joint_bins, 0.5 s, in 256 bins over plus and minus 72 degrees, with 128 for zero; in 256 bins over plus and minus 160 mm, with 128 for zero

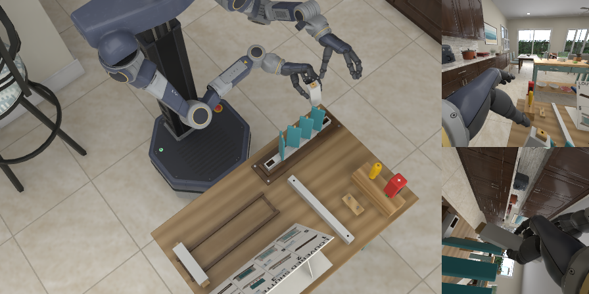R joints -35 47 -68 68 -38 -67 18, 441 281 230, 93 -14 -34, 22 96 20, 21, tips 16 23 124, 16 72 125, 6 45 63, -10 43 56, -22 42 51. L joints 94 34 -65 120 53 -53 31, 499 323 362, 63 -46 -63, -77 -45 -44, 96, tips 15 12 123, 21 -106 124, 4 -106 125, -13 -107 122, -28 -104 102. Torso joints 610. Base. Camera 1029 -437 1779, -37 20 -91, 62 78 -8

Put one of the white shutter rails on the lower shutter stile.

128 133 121 98 128 164 126 14 128 128 128 128 128 128 128 128 128 128 128 128 128 128 128 128 128 128 128 128 128 128 255 128 128 128 128 128 128 128 128 128 128 128 128 128 128 128 128 128 128 128
